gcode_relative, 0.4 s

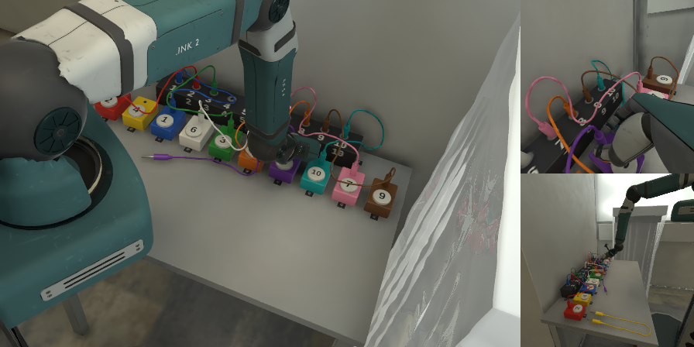R 636 179 791, 31 67 -67, 75 -61 -26, 10, tips 13 28 124, 15 62 125, 7 45 63. Base. Camera -12 -411 1653, 46 48 -75, 79 -60 9

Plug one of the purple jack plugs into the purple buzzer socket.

G91 G1 X-0.6 Y0.4 Z9.9 A-4.0 B-4.7 C4.2 S8.6
M100 (thumb) 0.9 1.0 0.0
M100 (middle) 0.0 -0.3 4.2
